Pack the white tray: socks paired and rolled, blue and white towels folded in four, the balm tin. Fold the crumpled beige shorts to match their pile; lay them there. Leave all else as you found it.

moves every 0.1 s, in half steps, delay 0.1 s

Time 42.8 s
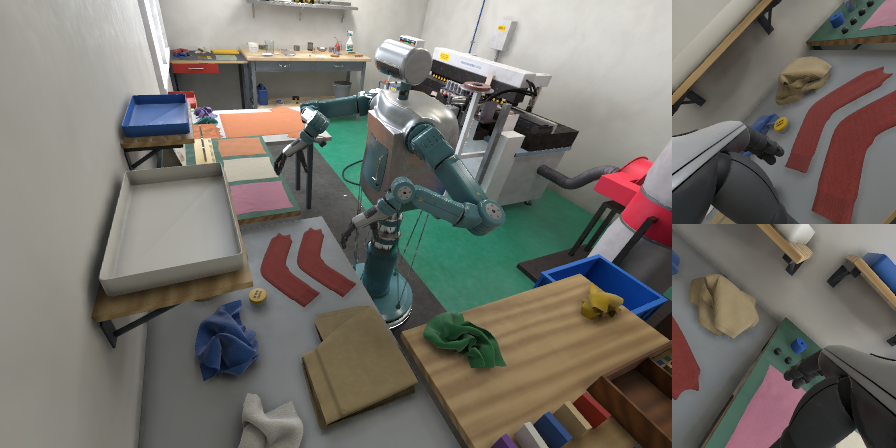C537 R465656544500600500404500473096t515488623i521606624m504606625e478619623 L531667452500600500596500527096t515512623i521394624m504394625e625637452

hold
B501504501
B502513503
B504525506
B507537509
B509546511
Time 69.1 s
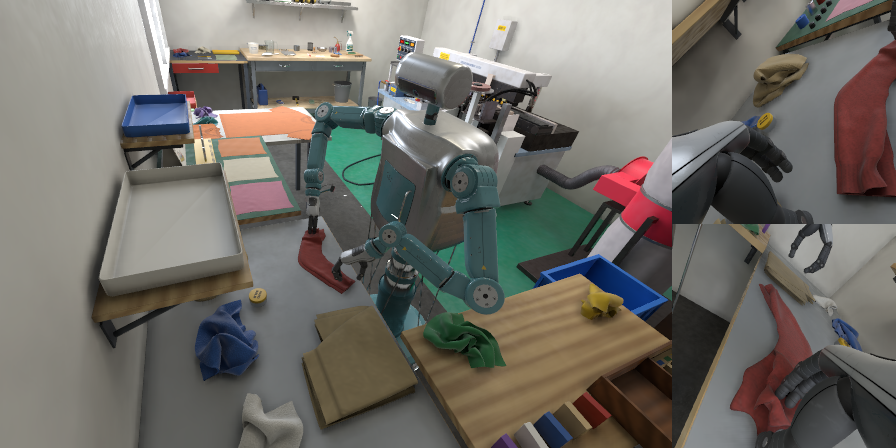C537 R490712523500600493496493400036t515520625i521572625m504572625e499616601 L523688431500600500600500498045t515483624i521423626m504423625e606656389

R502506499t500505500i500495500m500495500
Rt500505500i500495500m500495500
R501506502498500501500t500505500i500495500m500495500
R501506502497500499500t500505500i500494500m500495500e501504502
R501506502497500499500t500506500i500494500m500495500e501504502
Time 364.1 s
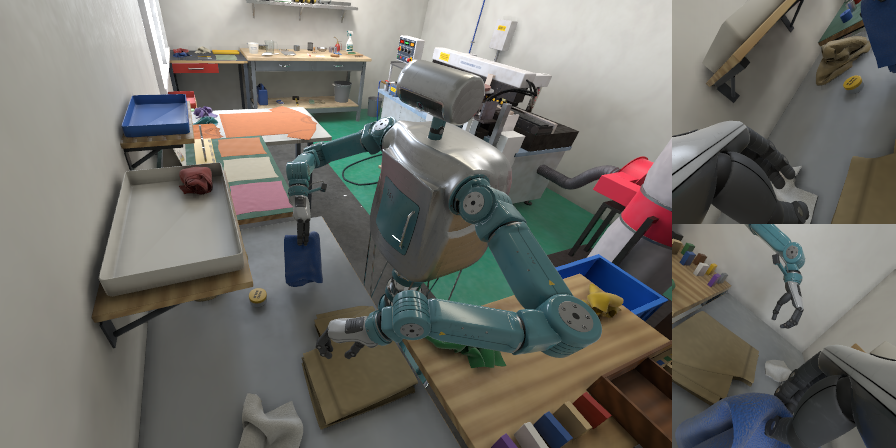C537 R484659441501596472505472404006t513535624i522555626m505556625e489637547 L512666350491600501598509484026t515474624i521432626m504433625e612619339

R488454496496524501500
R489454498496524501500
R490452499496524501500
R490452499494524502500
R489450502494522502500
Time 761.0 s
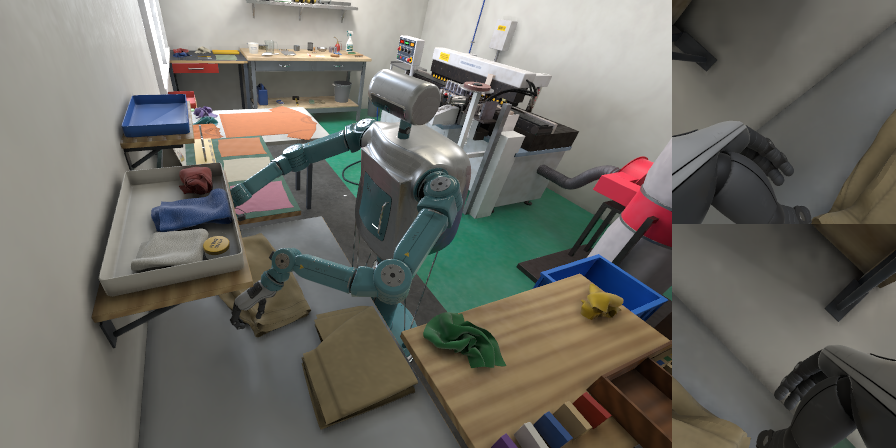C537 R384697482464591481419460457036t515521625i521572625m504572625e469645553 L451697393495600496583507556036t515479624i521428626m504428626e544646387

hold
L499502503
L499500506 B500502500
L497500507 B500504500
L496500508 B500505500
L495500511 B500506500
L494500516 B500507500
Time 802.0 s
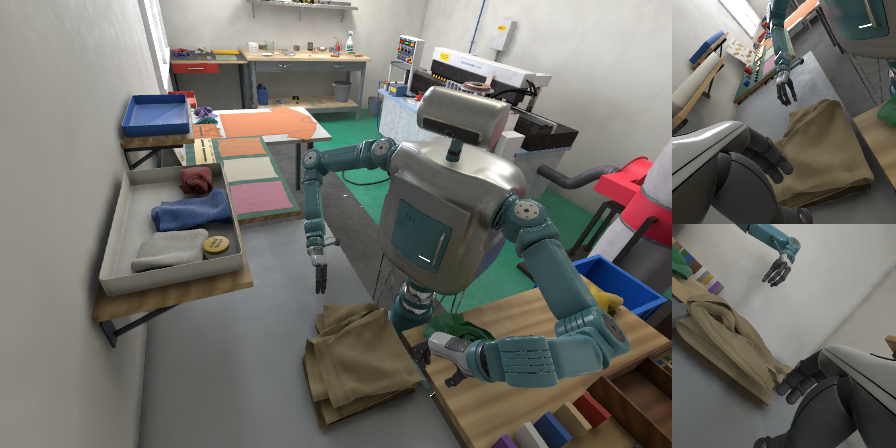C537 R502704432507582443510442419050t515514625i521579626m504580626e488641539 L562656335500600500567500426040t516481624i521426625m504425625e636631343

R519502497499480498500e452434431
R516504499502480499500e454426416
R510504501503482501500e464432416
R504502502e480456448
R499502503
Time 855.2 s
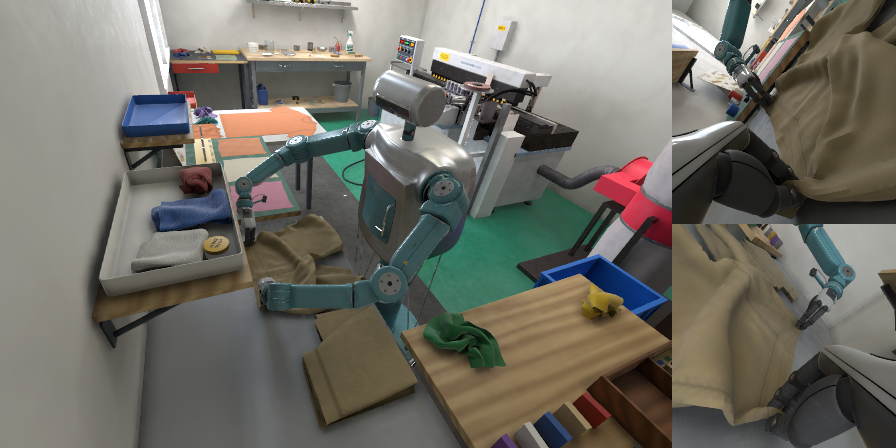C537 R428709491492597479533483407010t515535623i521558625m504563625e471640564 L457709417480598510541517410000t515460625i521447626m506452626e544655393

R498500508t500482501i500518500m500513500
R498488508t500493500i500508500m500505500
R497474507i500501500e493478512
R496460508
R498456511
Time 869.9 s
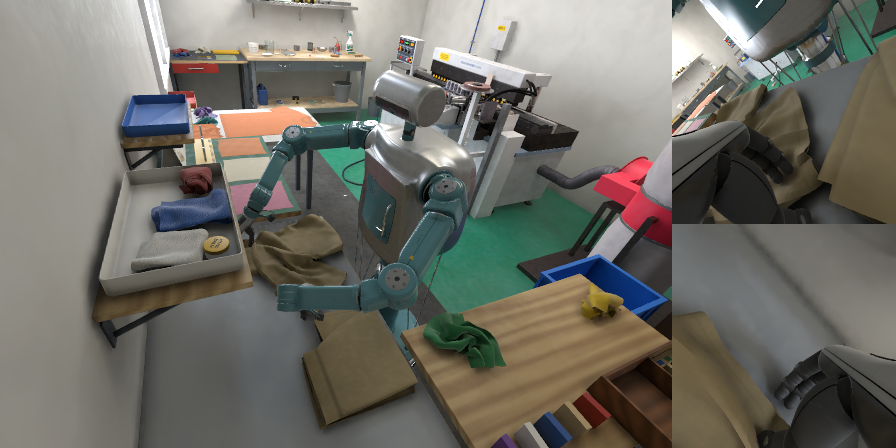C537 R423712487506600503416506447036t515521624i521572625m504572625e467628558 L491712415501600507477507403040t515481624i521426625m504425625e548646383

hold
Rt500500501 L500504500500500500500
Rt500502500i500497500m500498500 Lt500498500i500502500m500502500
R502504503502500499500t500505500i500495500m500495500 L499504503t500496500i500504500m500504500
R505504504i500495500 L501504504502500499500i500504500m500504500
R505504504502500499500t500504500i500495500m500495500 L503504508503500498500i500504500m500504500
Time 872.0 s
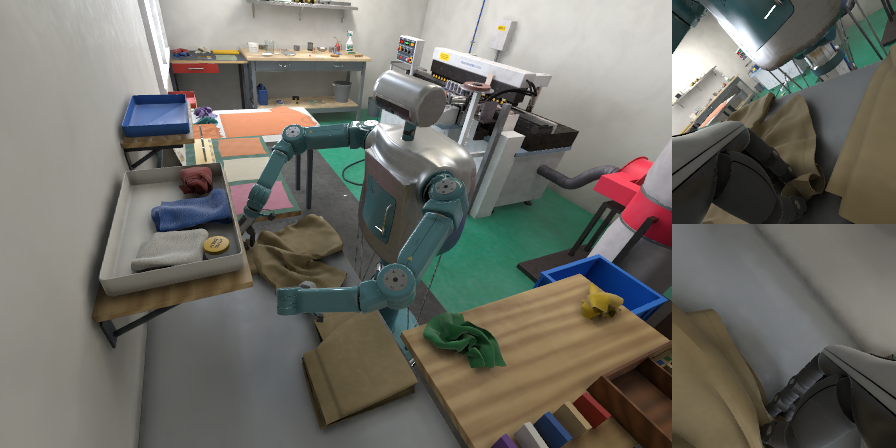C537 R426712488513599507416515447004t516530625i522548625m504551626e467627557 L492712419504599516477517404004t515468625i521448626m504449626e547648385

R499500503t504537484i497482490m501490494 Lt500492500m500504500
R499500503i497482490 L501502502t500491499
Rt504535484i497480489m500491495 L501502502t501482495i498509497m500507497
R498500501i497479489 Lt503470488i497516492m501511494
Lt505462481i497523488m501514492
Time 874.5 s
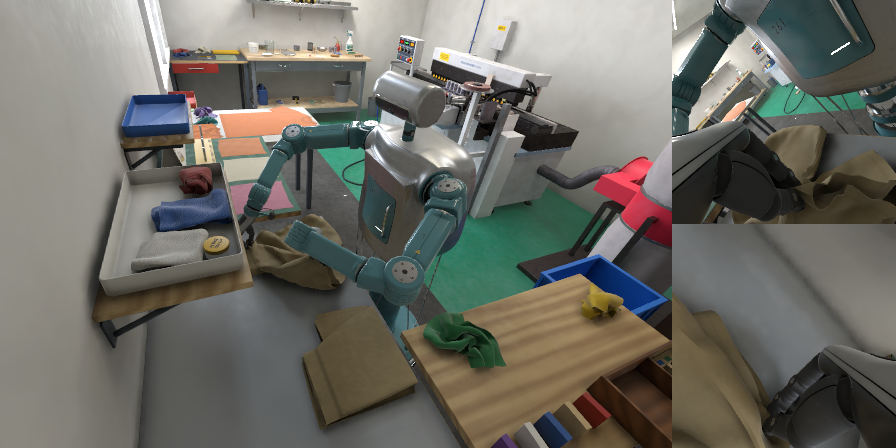C537 R426711489513599508416515447000t515536625i521549625m503546624e467627558 L493674447502599517487517402000t515464626i521452625m505452626e546636380

L501462567500492500500
L502462568502492499500
L503464573502494499500
L503468573501492502500
L501472574501492502500
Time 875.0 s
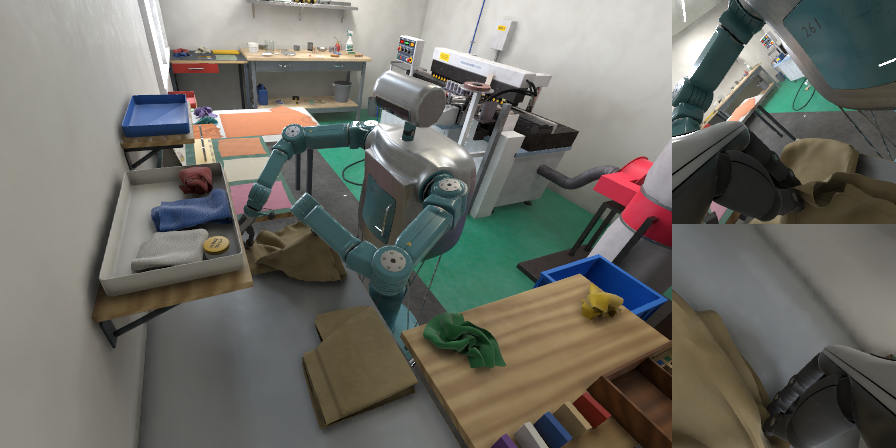C537 R426711489513599508416515447000t515536625i521549625m503546624e467627558 L494665466501599517494517402000t515464626i521452625m505452626e538632384

L502476575500492500500e464482529
L502482575500492500500e463482531
L501490574500492500500e465488535
L503498573503492501500e468492538
L503506573503492501500
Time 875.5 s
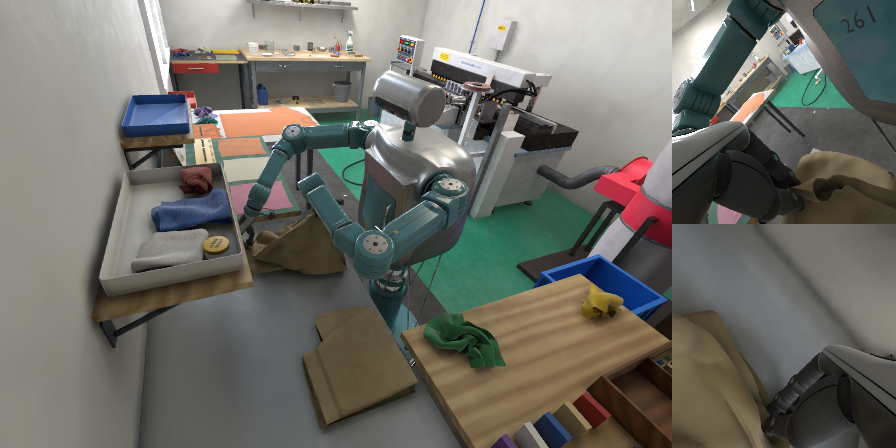C537 R426711489513599508416515447000t515536625i521549625m503546624e467627558 L494661486500599517501517401000t515464626i521452625m505452626e529628394

L504512574500492500500
L503516577500490500500
L503520577501490502500
L504524574501490502500
L503528573500490500500
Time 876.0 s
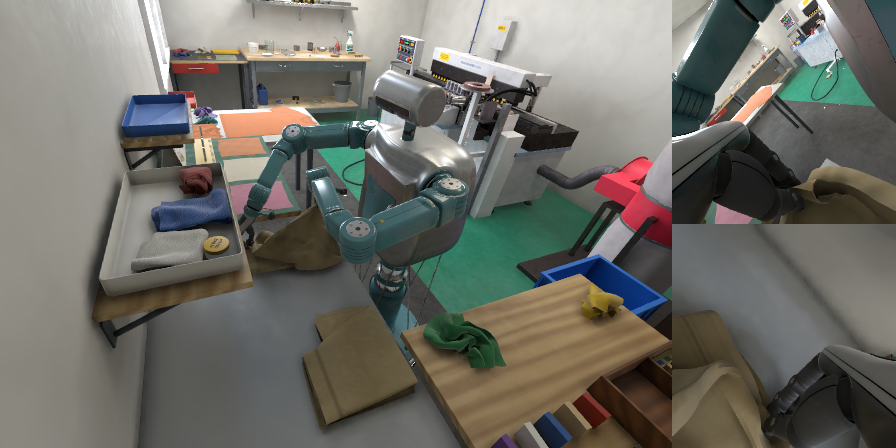C537 R426711489513599508416515447000t515536625i521549625m503546624e467627558 L495666506498599517509517402000t515464626i521452625m505452626e520629407

L500530569500490500500
L500532565501490502500e481508551
L501532559501490502500
L498534554501492502500
L496536553500494500500
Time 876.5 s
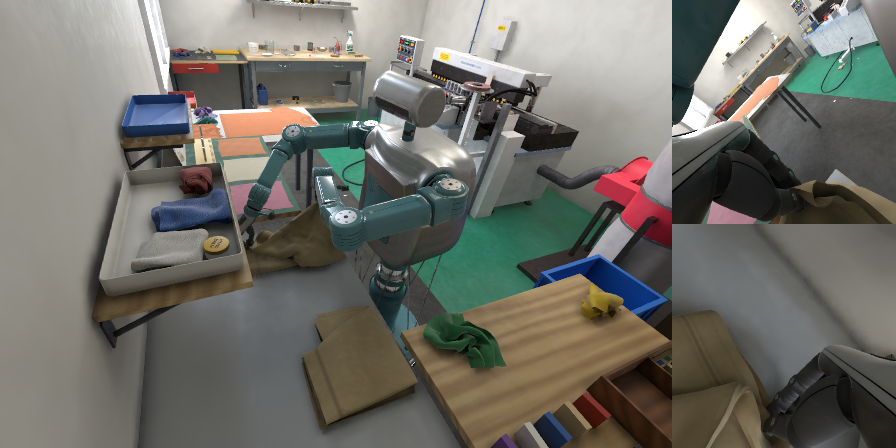C537 R426711489513599508416515447000t515536625i521549625m503546624e467627558 L495674523497599517518517403000t515464626i521452625m505452626e515632421

L496542548500494500500
L497546545501494502500e504540543
L497550543501494502500e511556543
L496552541500494500500e517562544
L494556538500494500500e521560543
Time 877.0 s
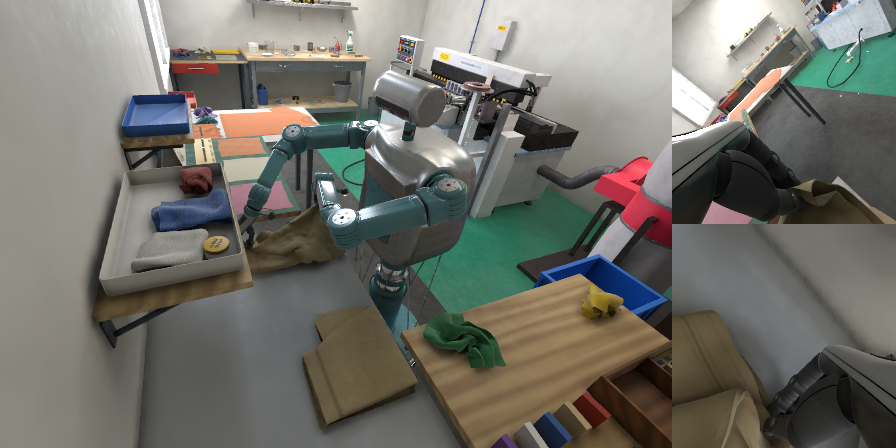C537 R426711489513599508416515447000t515536625i521549625m503546624e467627558 L494687535496599517523517404000t515464626i521452625m505452626e517644434

L495554532501494502500e519546536
L498534518e512524521
hold
hold
hold
hold
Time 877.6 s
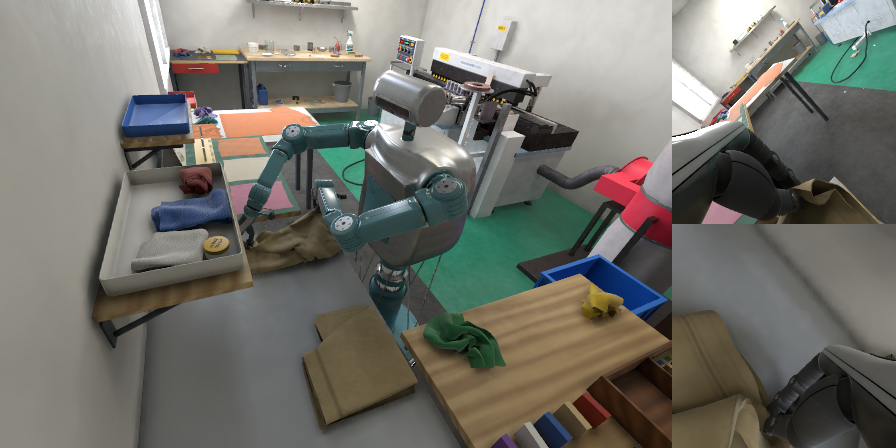C537 R426711489513599508416515447000t515536625i521549625m503546624e467627558 L493694539495598517525518405000t515464626i521452625m505452626e519650439

L504504514
L510508527e509518528
L512510533e515528533
L514510532e514522532
L512512528
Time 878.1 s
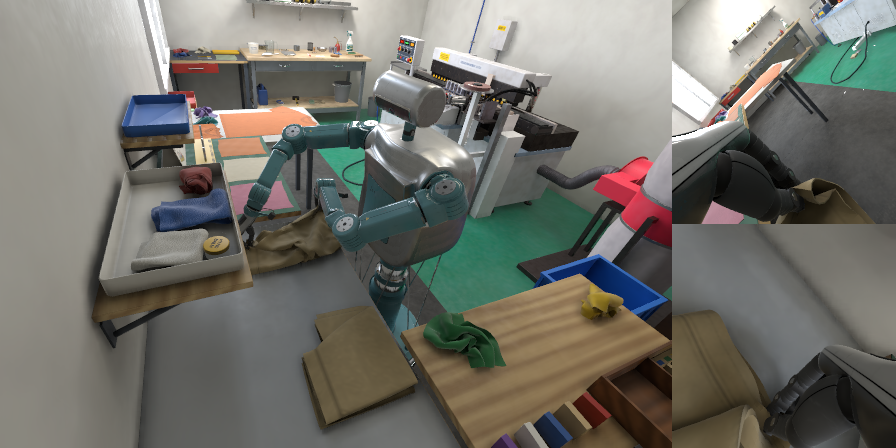C537 R426711489513599508416515447000t515536625i521549625m503546624e467627558 L495696545495598517525517405000t515464626i521452625m505452626e522654445

L510512527
L510512522
L509514518e513518520
L508516516e518522519
L508516516e517520518
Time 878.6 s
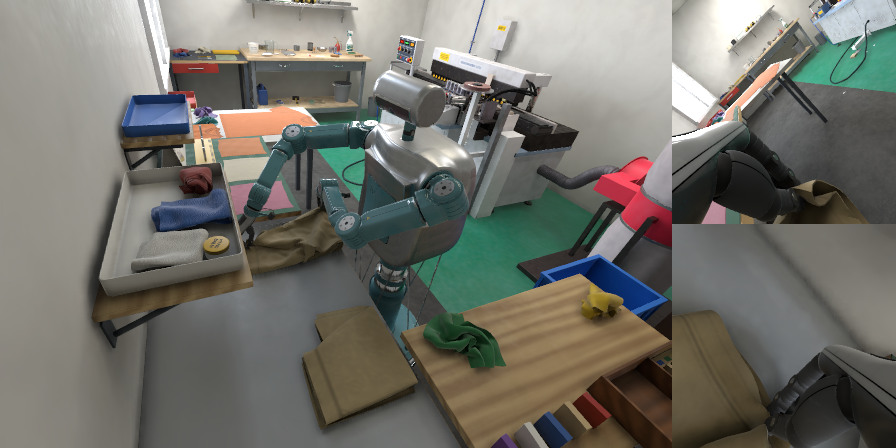C537 R426711489513599508416515447000t515536625i521549625m503546624e467627558 L498700551495598517525517405000t515464626i521452625m505452626e525657451

L507516514e513514516
L508520512
L507520510
L504520507e500498507
L502514503e497494502
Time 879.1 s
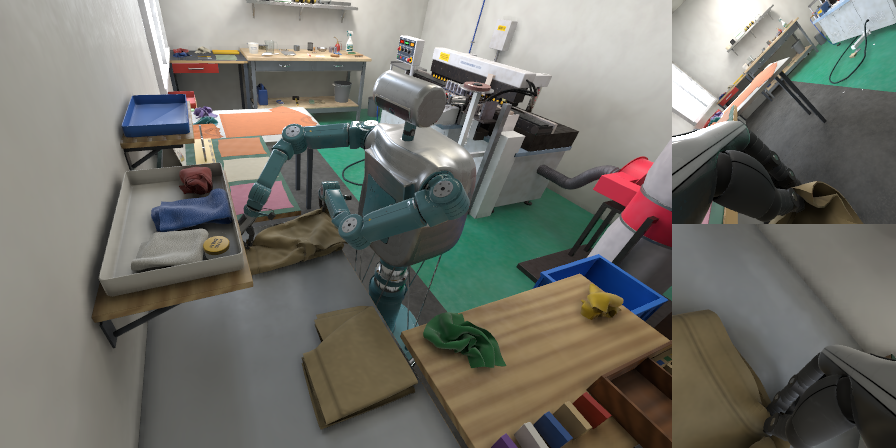C537 R426711489513599508416515447000t515536625i521549625m503546624e467627558 L500705554495598517525518405000t515465626i521452625m505452626e527659454

hold
L500500500
hold
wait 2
R500496500
R500490500t503525489i498486493m502499498 Lt504472487i498513493m500506495
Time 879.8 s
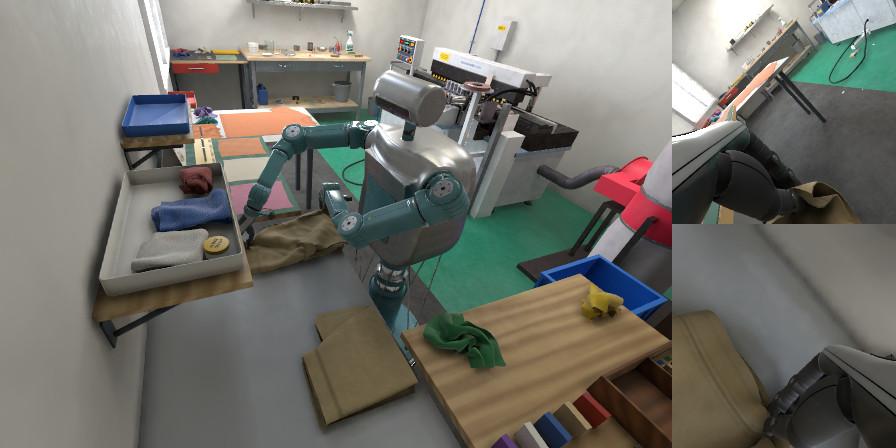C537 R426711489513599508416515447000t515536625i521549625m503546624e467627558 L500706554495598517525518405000t515465626i521452625m505452626e527659454

Rt501504497i500506499m501511501 Lt501492495i500495499m499491498
Rt500488499i500519501m500519501 Lt500509499i500483501m499484500
Rt499483501i500522500m501521501 Lt501513500i500480501m499481501
R500498500t499482501i499520499m501517500 L500498500t501516501i499482500m500486500
R500492500t500492501i499508500m501509501 L500488500t500507500i500492499e503504501
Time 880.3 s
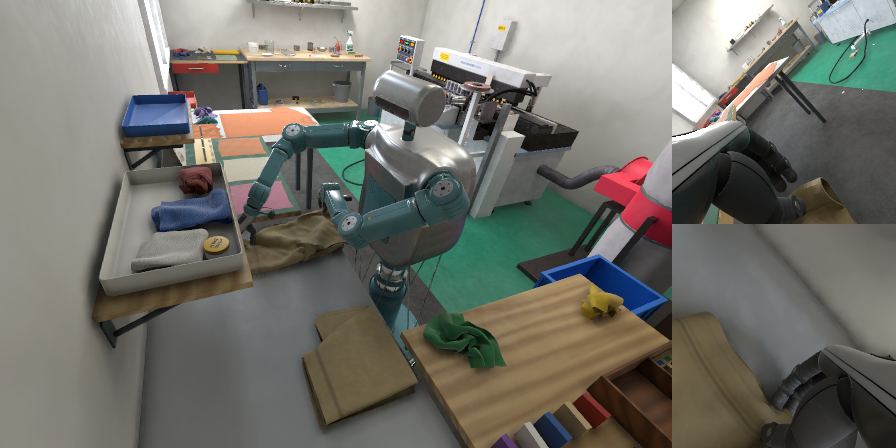C537 R426710489513599508416515447033t515522624i522571625m504570625e467626558 L500705554495598517525518405027t515475624i521432626m504432626e527659454

R500484500t500499500m500503500 L497474499t500501500i500498500m500498500e500502500
R500480500 L497468499i500501500
R500478500i500499500m500499500 L497468499
R500480500 L496470501i500501500
R500484500500502500500e498484497 L495470496
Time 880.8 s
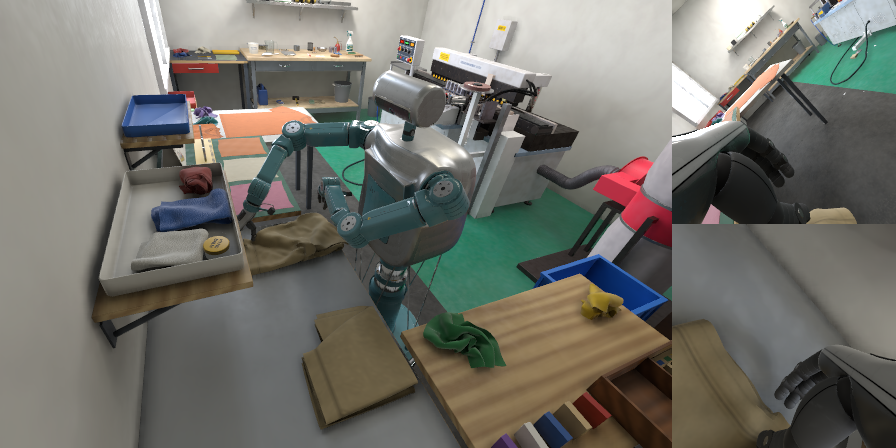C537 R426705489513599507416515447036t515521624i521573626m504572625e467624560 L499698554495598517525518405030t515476624i521430625m504430626e525658453

R498488501501512502500e499486498 L494470487500494500500
R498488501499524503500e498492497 L495472474500488500500
R500488500499528503500 L496472457500486500500
R498486501501530504500 L495468438500486500500
R498488501501530504500 L496470421500488500500e491490425
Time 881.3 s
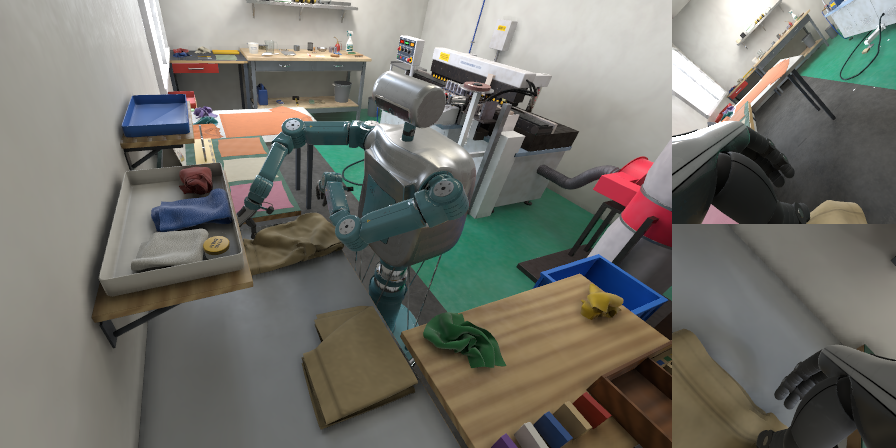C537 R426702489511599505407512465036t515521624i521573626m504572625e466621559 L498690545493598516534518408030t515476624i521431625m504430626e524658445

R499490503499528503500 L495472410499488498500e492482412
R498490504499528503500 L496474400499486498500e491468400
R496490505499530503500 L497474394500486500500e500470395
R496490505499530503500 L495478391500488500500
R496492505501528504500 L493482392499488498500
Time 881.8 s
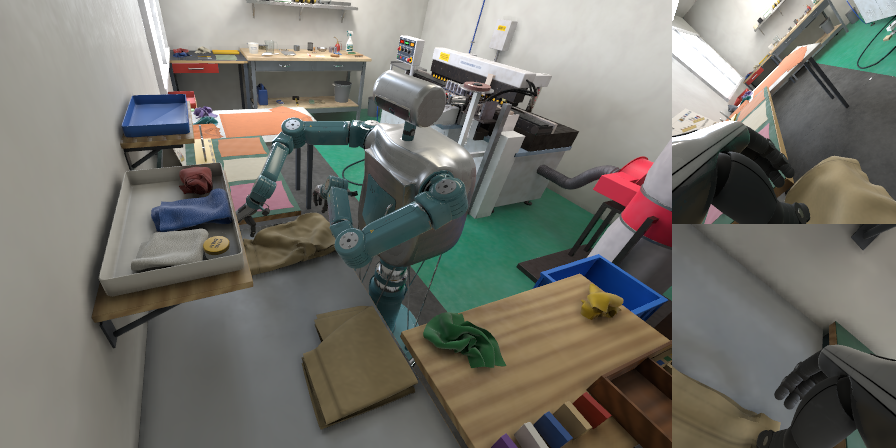C537 R425699490510600501401510489036t515521624i521573626m504572625e466621557 L497683521491598516544518412030t515476624i521431625m504430626e523652424

R496492505502528503500 L494488396499488498500
R496494505501530502500 L493492402499486498500e542502422
R496494505499530503500 L491498410499486498500
R494496506499528503500 L490502416499484498500
R494496509499528503500 L486502418499484498500
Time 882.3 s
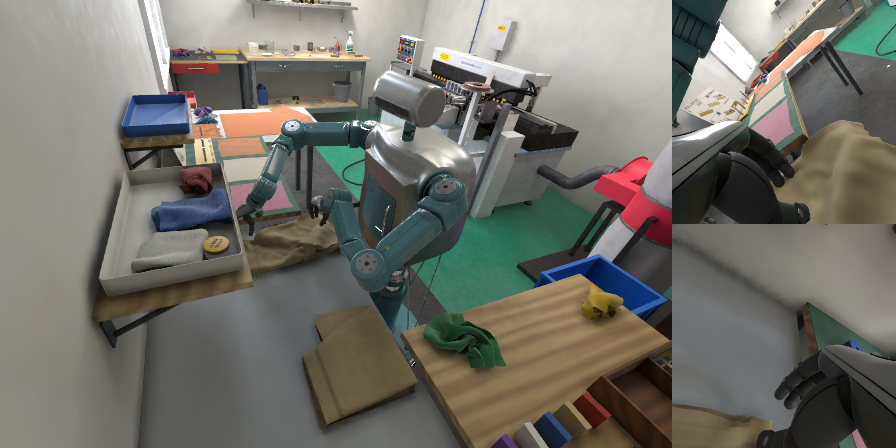C537 R424697491507600499401507515036t515521624i521573626m504572625e466621554 L495681495490598515555518418030t515476624i521431625m504430626e533651401

R496498508499528503500 L486500418499484498500
R498498504501518502500 L486502418497484499500
R498500501501506502500 L485504419497482499500
L482504418499482498500
L482504418499484498500
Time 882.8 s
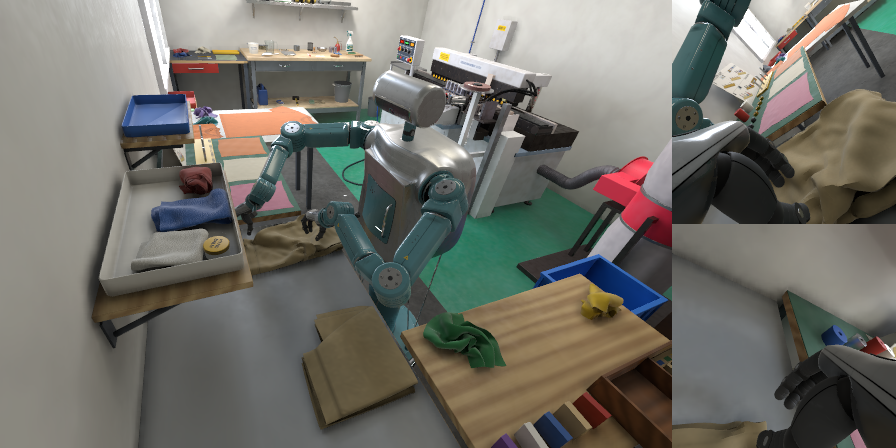C537 R423697492505600498405505531036t515521624i521573626m504572625e466622551 L491681471488599512568517429030t515476624i521431625m504430626e547648385

L482506418499484498500
L480508419499484498500
L479510418499482498500
L479512418499482498500
L478516419497484499500
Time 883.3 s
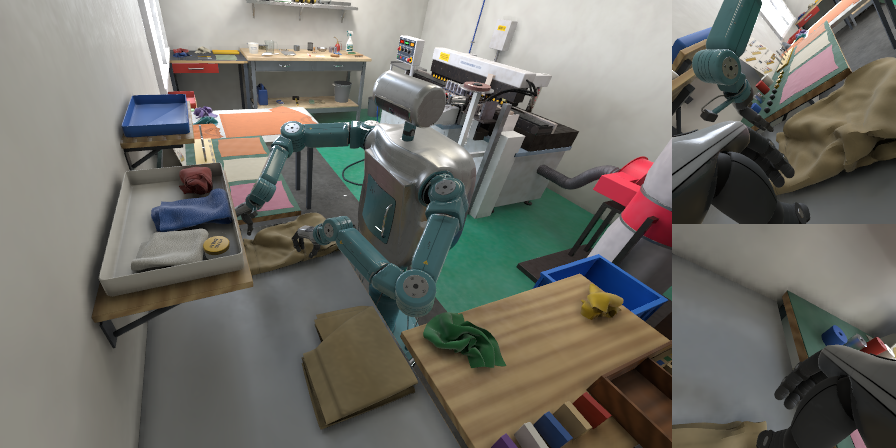C537 R423697492505600498405505531036t515521624i521573626m504572625e466622551 L486684449488599509579515440030t515476624i521431625m504430626e559644376

L479516425497484499500
L487510451e517486489
hold
hold
hold
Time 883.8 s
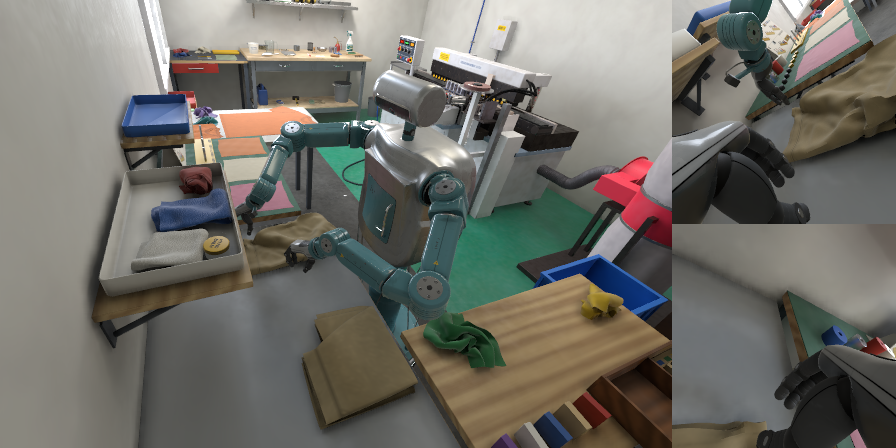C537 R423697492505600498405505531036t515521624i521573626m504572625e466622551 L483686438488599507583514446030t515476624i521431625m504430626e563642374

hold
hold
R500508500t500494500i500505500m500506500
R498516501500502500500t500493500i500507500m500507500
R498520501499504498500
R498520501499504498500
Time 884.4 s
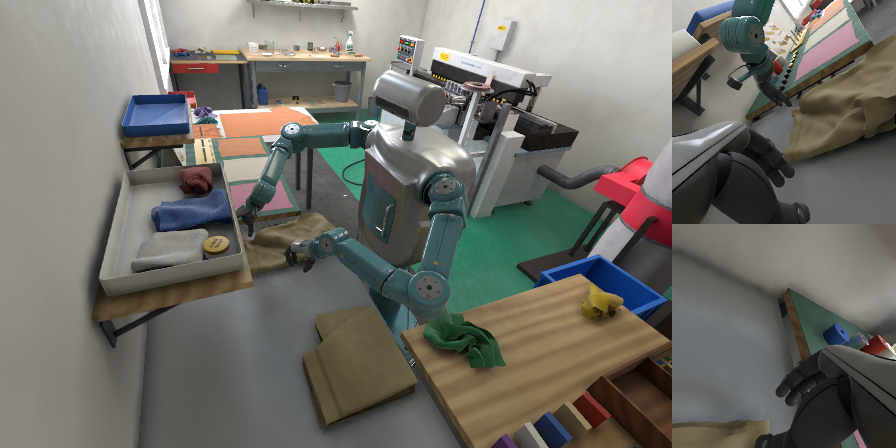C537 R423699492505600498405506532048t515515624i521579626m504579625e466623550 L483686438488599507583514446030t515476624i521431625m504430626e563642374

R498520501500504500500e501506490
R498520501500504500500
R498518501500504500500
R500520500
R500518500500502500500
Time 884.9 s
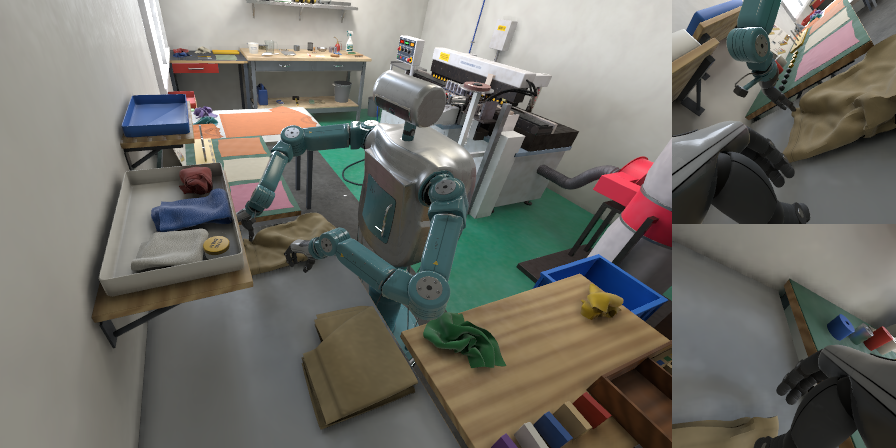C537 R422705493506600498407506535050t515514624i521579626m504579625e467626548 L483686438488599507583514446030t515476624i521431625m504430626e563642374

R500518500
R500518500
R500518500
R500518500
R500518500
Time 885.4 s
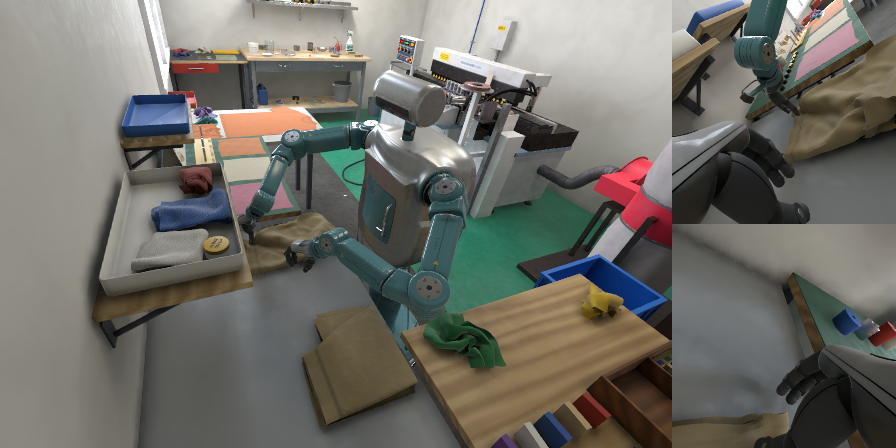C537 R422710493506600498407506536050t515514624i521579626m504579625e467629547 L483686438488599507583514446030t515476624i521431625m504430626e563642374

R500516500
R500514500
R500510500
hold
hold
R504504499t500504500i500497500m500497500
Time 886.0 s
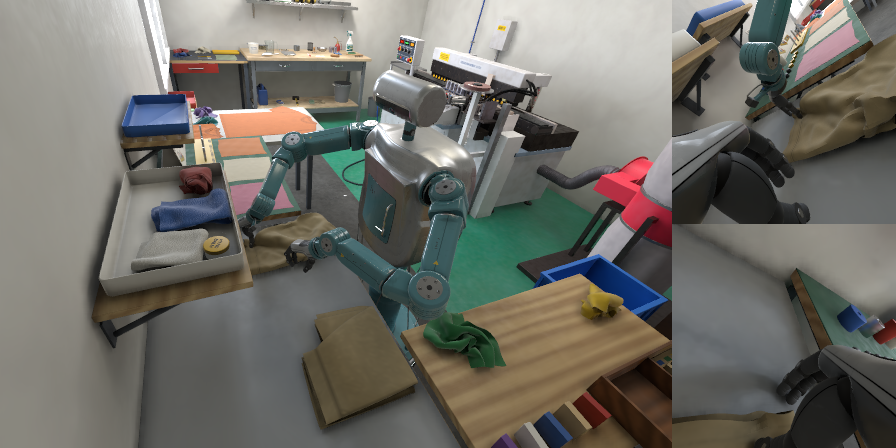C537 R422712492506600497407506536050t515514624i521579626m504579625e468631546 L483686438488599507583514446030t515476624i521431625m504430626e563642374

R506504498t500509500i500491500m500492500
R506504498501500497500t500512500i500488500m500488500
R506504498t500511500i500489500m500490500
R504504499t501508499i500495499m500498499
R504504499499500498500t501500500i500498500m500499500
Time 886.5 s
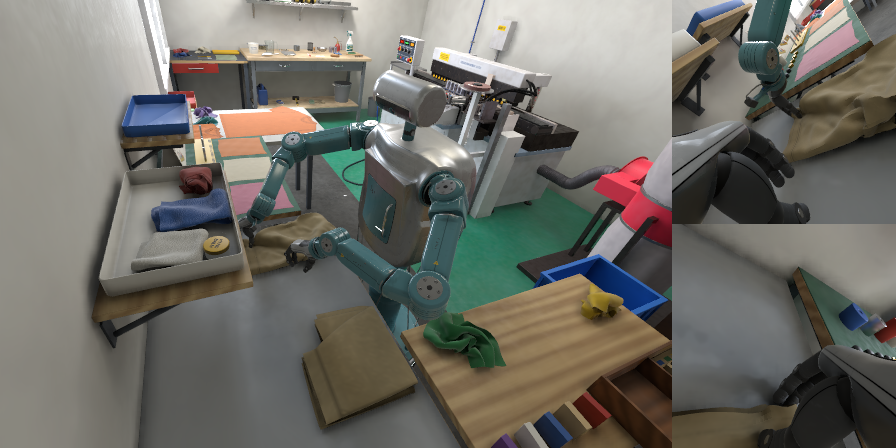C537 R424712492507600497407508536028t515524624i521566625m504567625e468631546 L483686438488599507583514446030t515476624i521431625m504430626e563642374

R506506501t500504500i500499500m500498500
R507504500499500498500t501506499i500496499m500498500
R508504497499500496500t502519495i500488496m500494498
R506504498t503527491i499482494m500491497
Rt502520493i499488496m500493498
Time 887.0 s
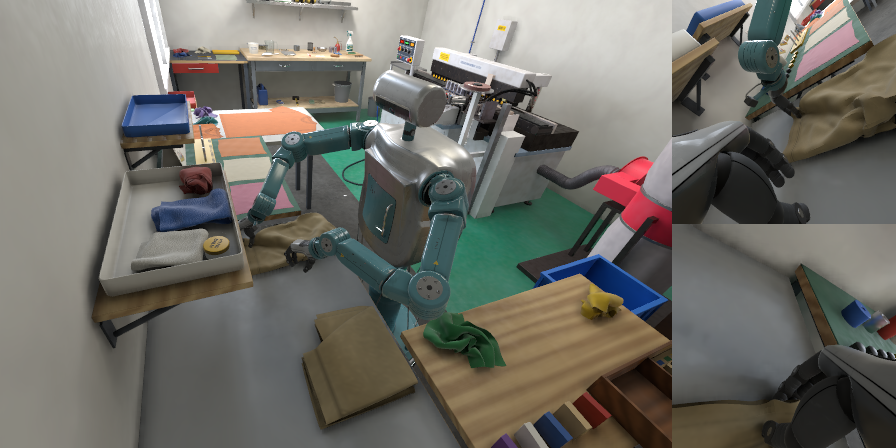C537 R426712491510599496407511535005t516538621i521556622m504562623e468631547 L483686438488599507583514446030t515476624i521431625m504430626e563642374

Rt501508498i500494499
Rt500503500i500497500m500499501
Rt500500501i500498501
Rt500502500i500497500
R503504501499500498500t501513495i500489496m500494498
R506504498498500494500t503524489i499482492m500490496
R506504498497500492500t503524489
R506504498497500492500m501492497
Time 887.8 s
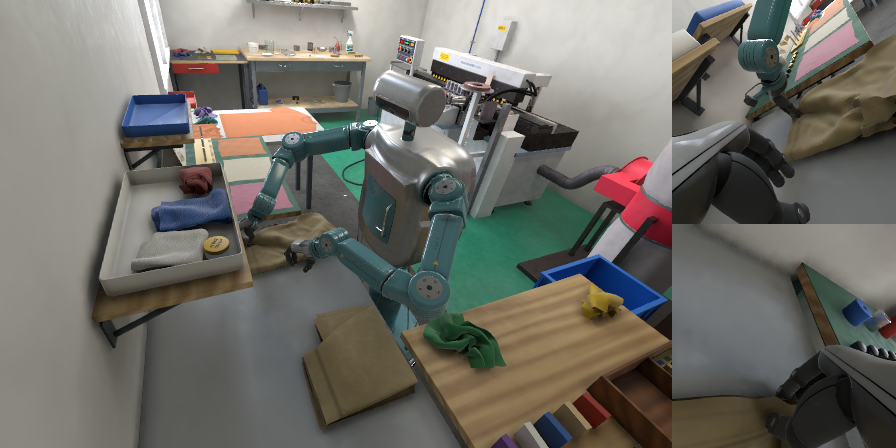C537 R426712491512599495407513535002t515539622i519555624m504557624e467631547 L483686438488599507583514446030t515476624i521431625m504430626e563642374

Rt504524489i502482492m501492497
hold
R503504501t504525488m501492497
Ri503481492m501492497
R503502501
hold
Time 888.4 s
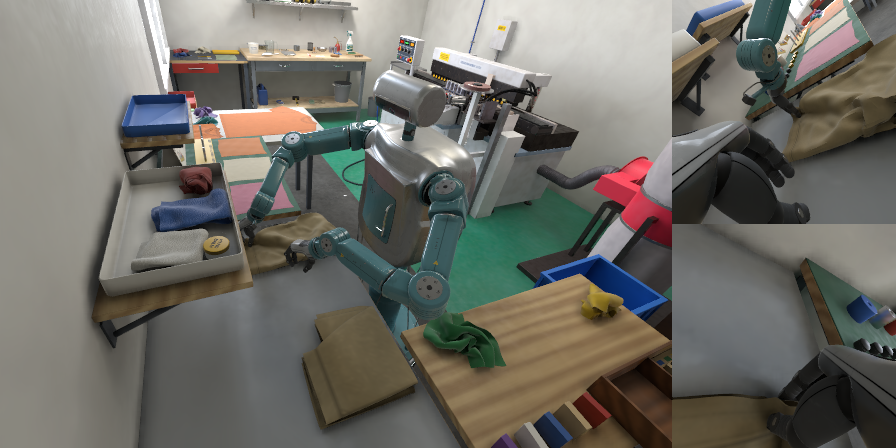C537 R427712491515599494408516535002t515539622i519555624m504557624e467631547 L483686438488599507583514446030t515476624i521431625m504430626e563642374

R500500500t504526488i501481491m501491496
hold
R501500502e499492498
R503500501m500491496
hold
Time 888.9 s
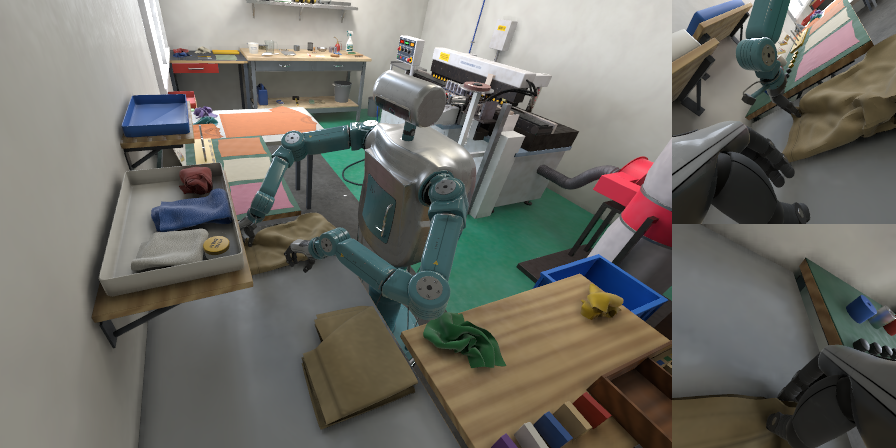C537 R427712491515599494408516535001t515539623i518555624m504556624e467630547 L483686438488599507583514446030t515476624i521431625m504430626e563642374

R500500500
Rm501491496
hold
R500500500500498500500 L497500499t500503500i500497500m500498500
R500492500502492506500 L490502499500498500500t500507500i500493500m500493500
R502486499503484512500 L482504498499494498500
R502482499504480514500 L477506498499494498500
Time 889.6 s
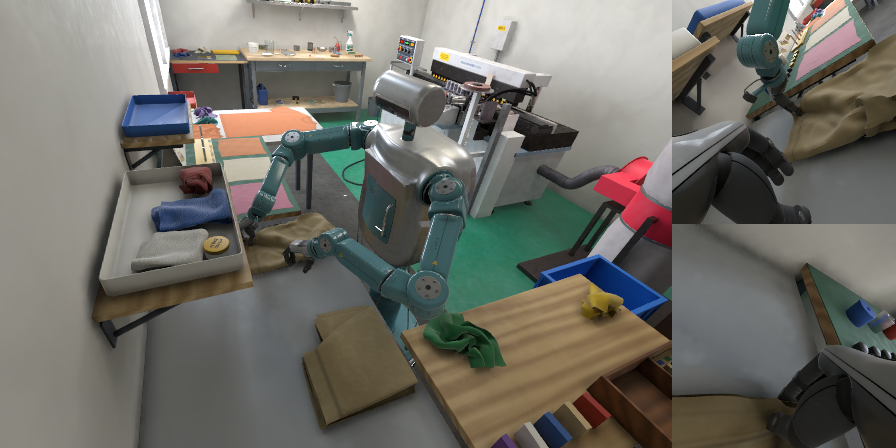C537 R427710491511599496405511530001t515539623i518555624m504556624e467628548 L481686438488599507584513447041t515481624i521425625m504425626e561642374

R502484499503480512500 L477506498499494498500
R502486499503480512500 L477506501498494497500
R500488500503478512500 L475506502498494497500
R500492500501476509500 L473506503499496498500
R500494500499474506500i502480491 L472506504499496498500
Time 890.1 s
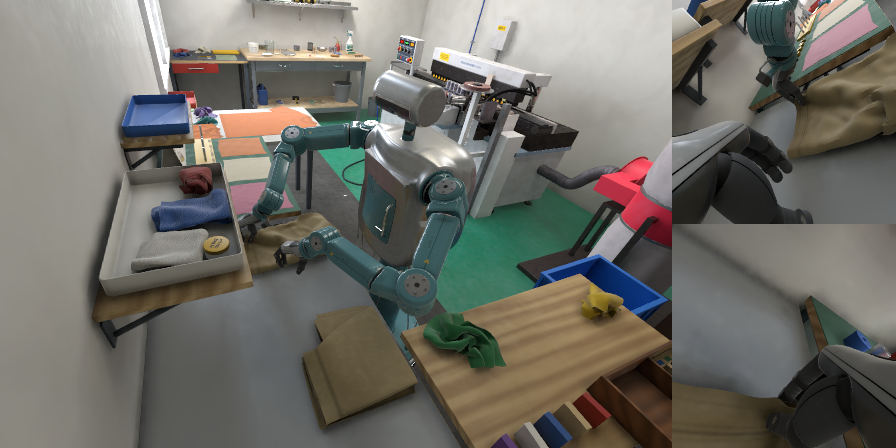C537 R427706491500600500401500510001t515539623i518555624m504556624e467626553 L474688438491599505587511451044t515482624i521424625m504423626e556644377

R501496502499472503500 L471508507499494498500
R500496500499470503500t503526488e498486523 L471508507499494498500
R500496500499470503500m501491496 L471508507499494498500
R500494500498470504500t502527487 L471506507499494498500
R498494501498472504500 L469506508499494498500
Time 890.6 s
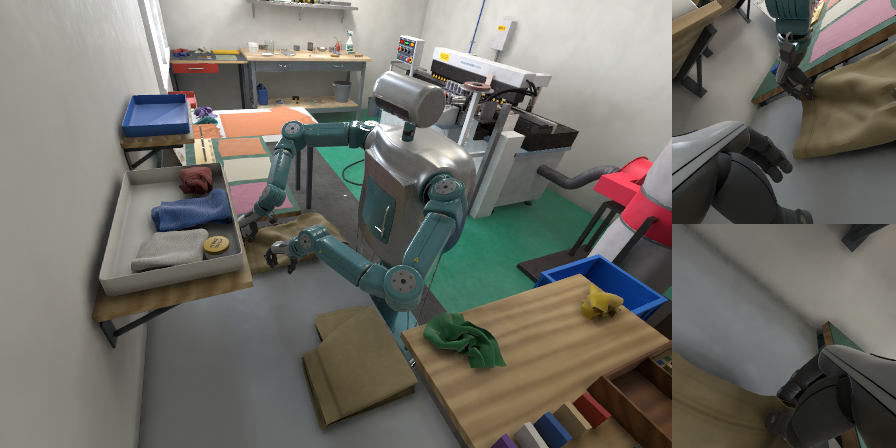C537 R427706491498600499401498486001t517539623i520555625m504556624e466624558 L467690440492600504589509455044t515482624i521424625m504423626e550645381

R500496500499472503500i500479490m500491496 L471506510498494497500
R500498500499470503500 L469508511498492497500
R500498500498470501500 L466508513498490497500
R500498500498472501500m501491496e503488515 L465510516498490497500
R499498498499472503500 L464508519499488496500
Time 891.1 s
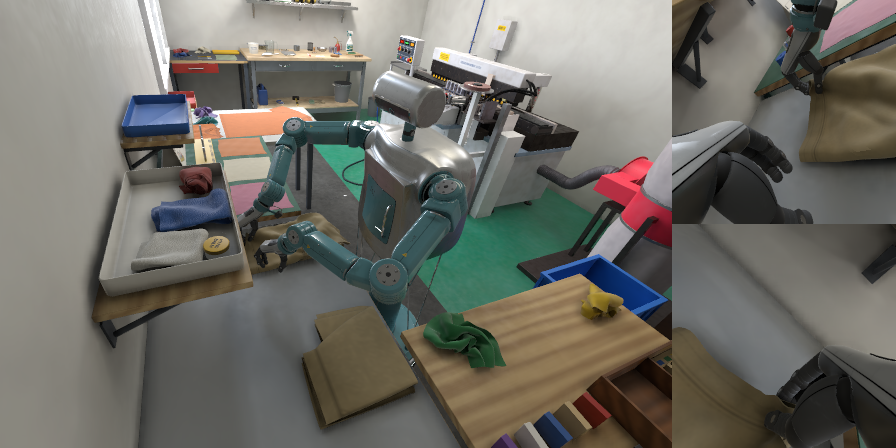C537 R427705490496600497410495458001t518539623i520555625m504555624e467622564 L458692443496600502593505463044t515482624i521424625m504423626e540646389

R500498500498470504500 L462508523498488494500
R500500500498470504500 L462510525497488495500
R500498500499470503500 L459510529498488497500
R500498500499474503500i500478490 L459510529498488497500
R500498500498484501500 L458510530498488497500
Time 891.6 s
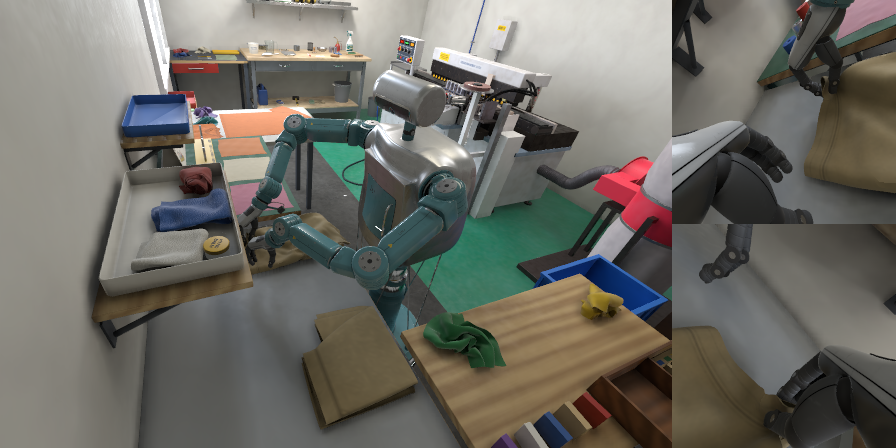C537 R427704490493600494424491435000t519539623i520556625m504554624e468620568 L447694450501600500596499473044t515482624i521424625m504423626e530646401

R498500501t501528487 L455510534499488496500
L454510535499488496500
Rm501491496 L457508533498490497500
Ri500477489 L473504520
L491502508498498501500
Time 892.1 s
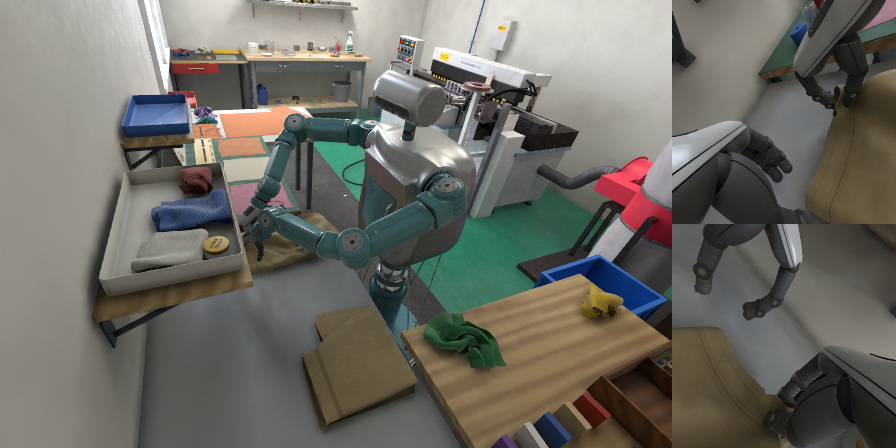C537 R427704490494600494426491433000t519540623i520556626m504554625e468619568 L437697458505600499598495482044t515482624i521424625m504423626e521644416

L500500500500498500500
Rt500529486
Rm500491495 L500500500500500500500
L500502500
L496512501500492500500
Ri498476489 L491522501500482500500
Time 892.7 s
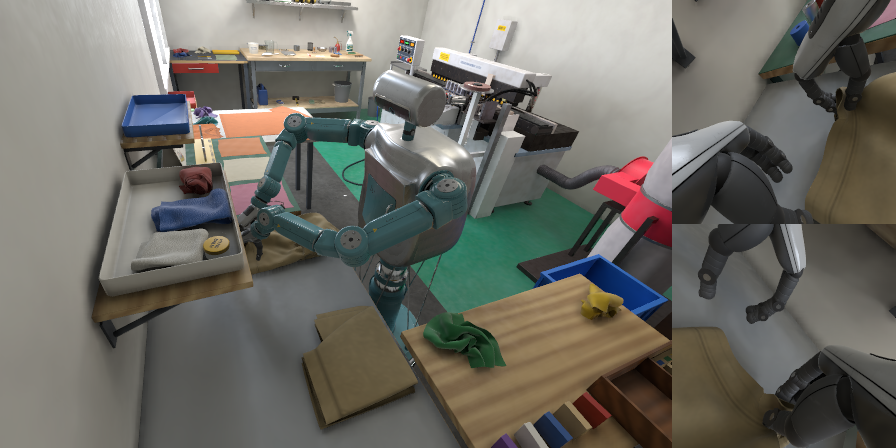C537 R427704490494600494426491433000t520540623i521556626m504554625e468619568 L437697458505600499598495483044t515482624i521424625m504423626e521645417

Rm501491495 L491528504499478498500e492502524
L492528506499478498500e492502524
L493524504500478500500e493498522
L497524502500480500500e493494519
L497520499500488500500e494494513
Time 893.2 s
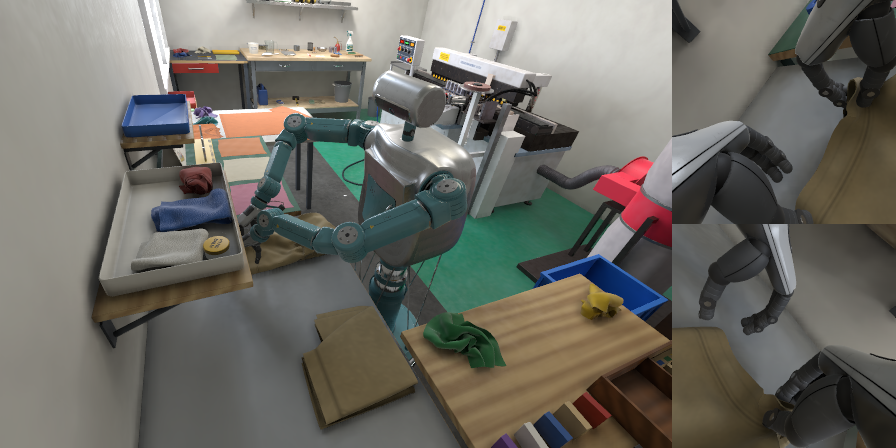C537 R427704490494600494426491434000t520540624i521556626m504553625e468619568 L435704459506600500600494503044t515482624i521424625m504423626e519644423

L500520500e497498507
L500520500e498500504
L500520500500500500500e499500506
L500518500
L500516500
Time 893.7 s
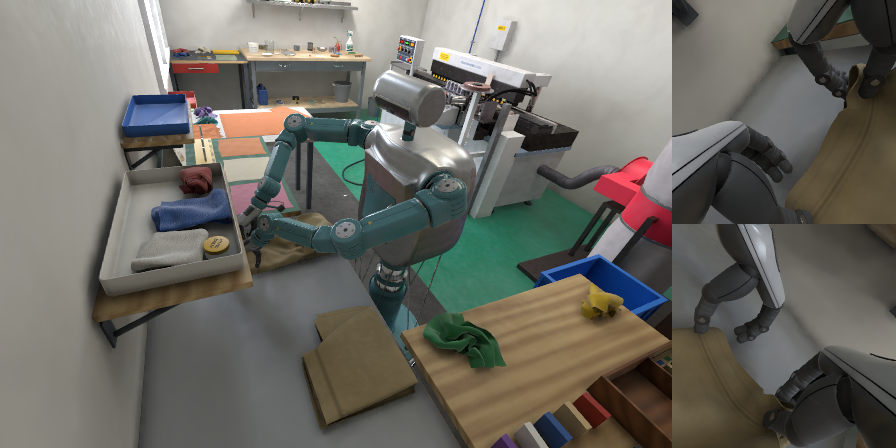C537 R427704490494600494426491433000t520540624i521556626m504553625e468620568 L435710459506600500600494507044t515482624i521424625m504423626e519644425

L500516500
L500514500
hold
hold
L502506499t500496500i500502500m500503500
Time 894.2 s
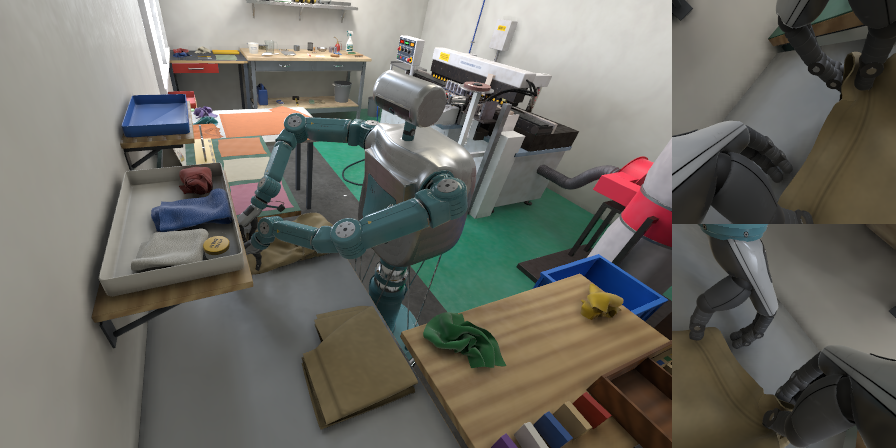C537 R427704490494600494426491434000t520540624i521556626m504553625e468620568 L435712459506600501600494507044t515483624i521424625m504423626e519645426

L504506499499500498500t500494500i500505500m500506500
L509506499
L508506497501500497500t501495500i500505500m500506500
L506506498t501495500i500504500m500506500
L506506498501498497500i500504500m500506500
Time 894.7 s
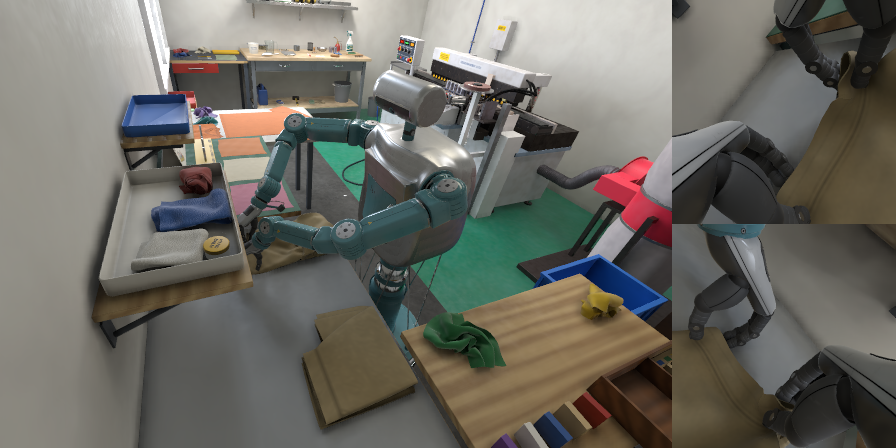C537 R427704490494600494426491433000t520540624i521556626m504553625e468620568 L436712459508600501599492507031t515477624i521430625m504432626e519645426

L507506500499500496500t500496500i500504500m500506500
L507506500499500496500t500496500i500505500m500506500
L507506500499500496500t500496500i500505500m500506500
L506506498501500494500t500496500i500505500m500506499
L506506498501500494500t500496500i500505500m500506499
